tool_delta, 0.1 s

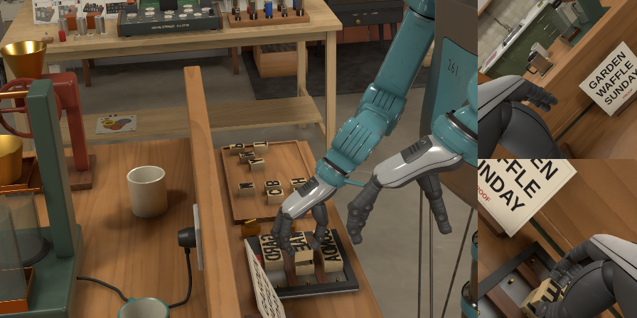R 78 786 1210, -2 100 0, -97 -2 -24, 31, tips 16 23 124, 21 69 125, 5 70 125. L 186 541 867, 0 100 0, 100 0 2, 96, tips 15 12 123, 21 -106 124, 4 -106 125. Base. Camera 853, -2 44 90, 100 5 0

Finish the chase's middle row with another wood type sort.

R522503508495499515485t501516496i499490498m500494498 L500500500500500500500 B500500500
